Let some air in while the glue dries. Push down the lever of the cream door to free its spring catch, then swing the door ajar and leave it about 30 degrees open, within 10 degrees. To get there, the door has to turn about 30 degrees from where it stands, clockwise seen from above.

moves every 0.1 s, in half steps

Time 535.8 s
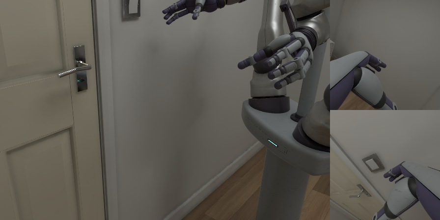C523 R515529540442543431423501564105t516488636i528615637m506616638r482616634 L550541407413542473480520596105t517512636i528385637m505384638r482384634

Li500501500r500501500
L490500507498502499500t500498500r500503500
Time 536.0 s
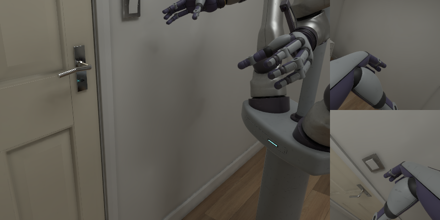C523 R515529540442543431423501564105t516488636i528615637m505616638r482616634 L550541407413542473480520596105t517512636i528386637m506384638r482385634

L477500516494506498500t500490503i500506502m500504501r501506500
L458502529488510497500t500498501i500505501m500503500r500502500
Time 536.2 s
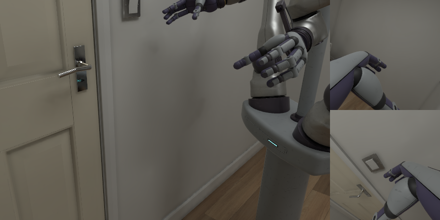C523 R515529540442543431423501564105t516488636i528615637m505616638r482616634 L547541409413542475483523596103t517507637i528389638m505386638r483388634

L440502541484512497500t500497500i500504500m500504500r500504500
L419502556478516496500t500497499i500502499m500504499r500505500
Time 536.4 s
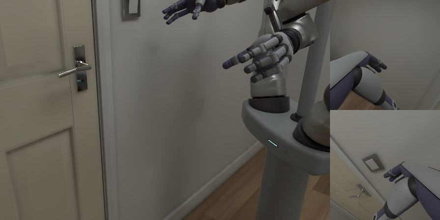C523 R515529540442543431423501564105t516488636i528615637m505616638r482616634 L539541414412541476488529595101t517507637i528391639m506388638r483390634

L406502564474522495500t500497500i500502499m500504500
L401502569471524494500t500494499i500504500m500505500r500505500
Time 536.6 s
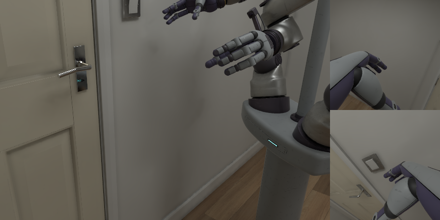C523 R515529540442543431423501564105t516488636i528615637m506616638r482616634 L529541422411541480497539592095t517504637i528393638m506391638r483393634

L401504569470524495500t500498499i500505500m500505500r500504500
L396504572468528495500t500496500i500505500m500505500r500505500
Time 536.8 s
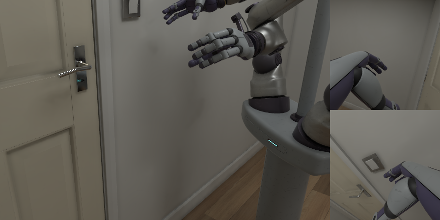C523 R515529540442543431423501564105t516488636i528615637m505616638r482616634 L517542430410541483506549587089t517501637i527396638m505395638r483396634

L396504570468528495500t500496500i500504500m500505500r500505500
L396506570467530492500t500495500i500505500m500505500r500505500
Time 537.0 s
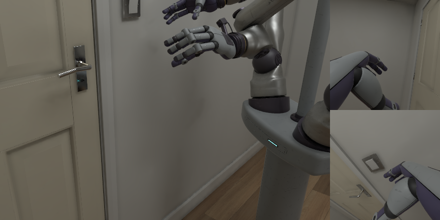C523 R515529540442543431424501564105t516488636i528615637m505616638r482616634 L506542438410542488517559579084t517498637i527399638m505398638r484399634

L399506568465530492500t500495500i500505500m500505500r500505500
L397506566460532493500t500495500i500505500m500505500r500505500
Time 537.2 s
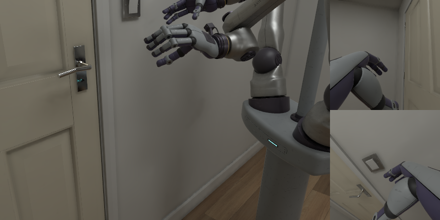C523 R515529540442543431423501564105t516488636i528615637m506616638r482616634 L498543443410543491525566571079t517496637i527401638m505400638r484402634

L393508567459536492500t500495500i500505500m500505500r500505500
L399508562457536492500t500496500i500505500m500505500r500505500
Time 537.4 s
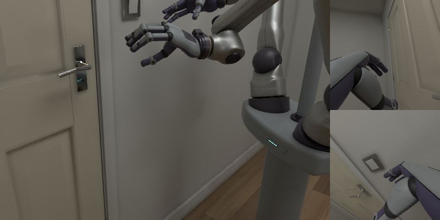C523 R515529540442543431423501564105t516488636i528615637m505616638r482616634 L483545453411546497538577552071t517492637i526405638m506404638r484406634

L402510559457536492500t500496500i500505500m500505500r500505500
L410510553457538492500t500496500i500505500m500505500r500505500
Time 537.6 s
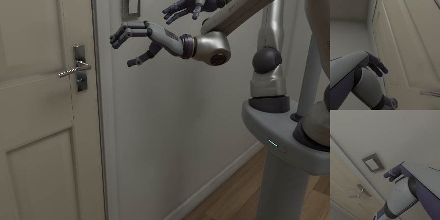C523 R515529540442543431423501564105t516488636i528615637m506616638r482616634 L473546460413549501546582533066t517490637i526408638m505407638r485409634

L416512546457538492500t500496500i500505500m500505500r500504500
L424512538457538492500t500496500i500505500m500505500r500505500
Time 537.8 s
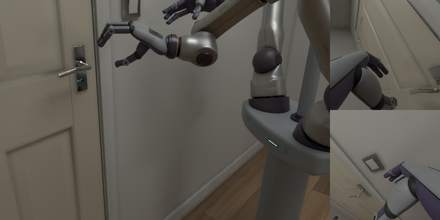C523 R515529540442543431423501564105t516488636i528615637m505616638r482616634 L464548465415552505553584513060t517488637i526412638m506410638r485411634

L430512534457536492500t500495500i500505500m500505500r500505500
L440512526457536492500i500505500m500505500r500505500
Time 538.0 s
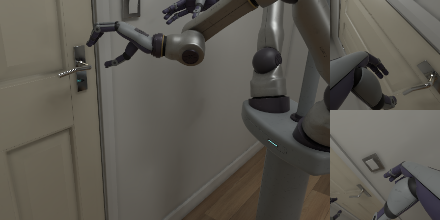C523 R515529540442543431423501564105t516488636i528615637m505616638r482616634 L457550469418556507556582491054t517485637i526415638m506413638r485415634

L453512518462532493500t500496500i500505500m500505500r500504500
L466510511468526495500t500496500m500504500
